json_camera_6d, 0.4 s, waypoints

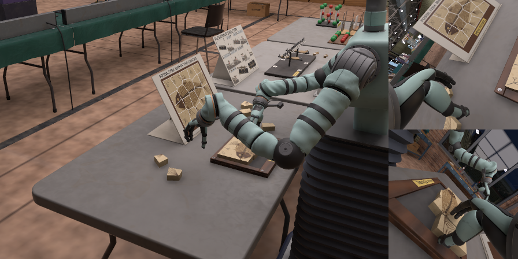R 247 11 1659, -17 97 17, -44 8 -89, 52, tips 13 7 105, 18 71 106, 3 71 105. L 8 44 1440, -2 90 44, 67 34 -66, 56, tips 13 -5 105, 18 -73 105, 3 -74 106. Base. Camera 771, 2 -90 -44
{"right": {"position": [0.247, 0.011, 1.659], "rotation": [0.880, 0.224, -0.418, -0.444, 0.080, -0.892], "gripper": 0.052, "thumb": [0.013, 0.007, 0.105], "index": [0.018, 0.071, 0.106], "middle": [0.003, 0.071, 0.105]}, "left": {"position": [0.008, 0.044, 1.440], "rotation": [0.739, -0.281, 0.612, 0.673, 0.339, -0.657], "gripper": 0.056, "thumb": [0.013, -0.005, 0.105], "index": [0.018, -0.073, 0.105], "middle": [0.003, -0.074, 0.106]}, "base": [0.000, 0.000, 0.000]}

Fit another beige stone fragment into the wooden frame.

{"right": {"position": [0.244, -0.012, 1.648], "rotation": [0.840, 0.234, -0.489, -0.519, 0.086, -0.851], "gripper": 0.047, "thumb": [0.012, 0.011, 0.104], "index": [0.018, 0.071, 0.106], "middle": [0.003, 0.071, 0.105]}, "left": {"position": [0.008, 0.044, 1.440], "rotation": [0.739, -0.280, 0.612, 0.673, 0.339, -0.657], "gripper": 0.056, "thumb": [0.013, -0.004, 0.105], "index": [0.018, -0.073, 0.105], "middle": [0.003, -0.074, 0.106]}, "base": [0.000, 0.000, 0.000]}
